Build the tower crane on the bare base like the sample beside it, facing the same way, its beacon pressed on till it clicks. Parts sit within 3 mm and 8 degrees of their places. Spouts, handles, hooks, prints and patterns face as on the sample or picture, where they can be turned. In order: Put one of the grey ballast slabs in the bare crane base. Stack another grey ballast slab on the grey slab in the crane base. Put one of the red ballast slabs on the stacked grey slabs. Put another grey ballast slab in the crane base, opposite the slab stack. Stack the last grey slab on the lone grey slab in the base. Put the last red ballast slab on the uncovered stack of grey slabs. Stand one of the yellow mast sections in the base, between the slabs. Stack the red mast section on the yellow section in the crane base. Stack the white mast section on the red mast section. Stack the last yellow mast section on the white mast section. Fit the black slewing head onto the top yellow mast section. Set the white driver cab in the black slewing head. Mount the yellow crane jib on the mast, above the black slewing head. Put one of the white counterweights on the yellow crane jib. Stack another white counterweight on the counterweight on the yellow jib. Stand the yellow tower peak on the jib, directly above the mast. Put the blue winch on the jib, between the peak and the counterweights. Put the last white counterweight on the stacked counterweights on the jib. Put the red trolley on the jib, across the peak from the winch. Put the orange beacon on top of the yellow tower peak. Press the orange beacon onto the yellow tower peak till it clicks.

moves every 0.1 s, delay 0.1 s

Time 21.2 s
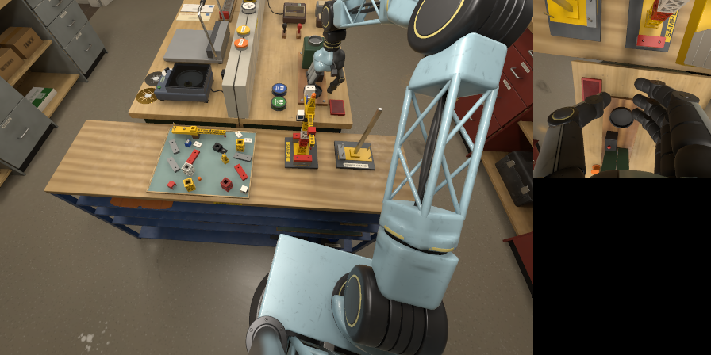C561 R552665448504600499400504497037t500469676i530528678m500529678r470529678e571549345

R439499494500493501500
R439505489500492500500
R440510484500492500500
R442512481500493501500
R444514481500493501500
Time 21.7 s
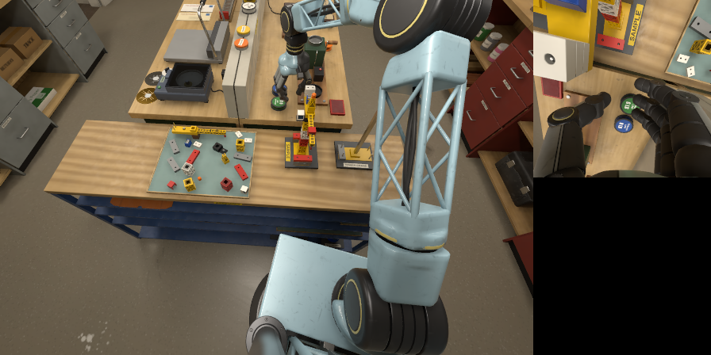C561 R522667443503600500401503484037t500469676i530528678m500529678r470529678e560548346

R444516479500493501500
R443517479500493501500
R445517477500493501500
R446518478500493501500
R446519477500493501500
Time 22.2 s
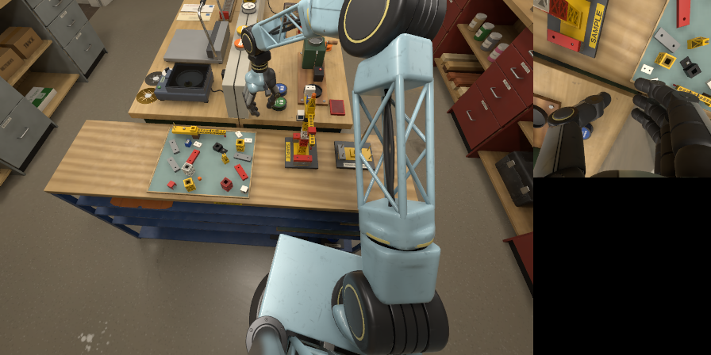C561 R491676431502600500404502471037t500469676i530528678m500529678r470529678e546550346

R445519477500493501500
R445518477500492500500
R445518477500492500500
R445518478500493501500
R445518478500493501500
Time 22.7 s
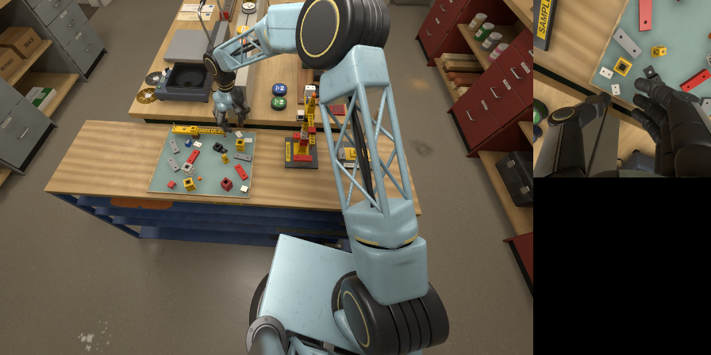C561 R461687418502600500409502458037t500469676i530528678m500529678r470529678e529556347

R444517479500493501500
R443517478500493501500
R444516479501493501500
R444516480501494501500
R444516480500494501500
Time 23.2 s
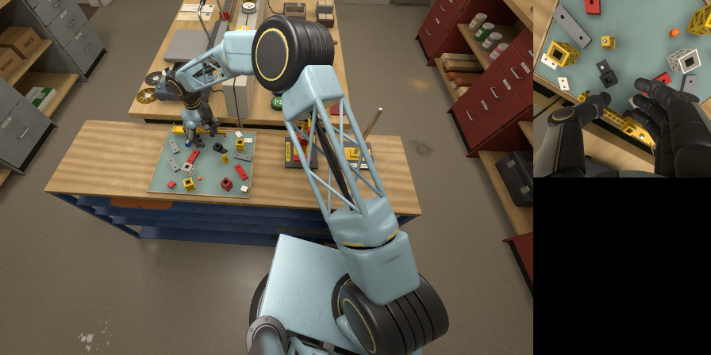C561 R427697406501600500416501446037t500469676i530528678m500529678r470529678e506569347

R444516480500495501500
R443516480500496501500
R446515482
R451514484501498501500
R462511487
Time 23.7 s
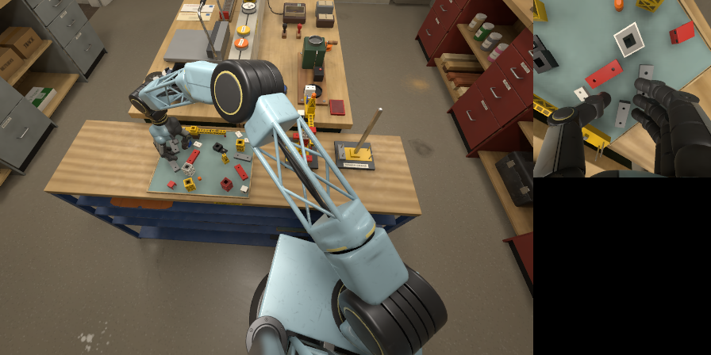C561 R399705397501600499420500441037t500469676i530528678m500529678r470529678e489582343

R475508491
R487505496
R495501499
hold
hold
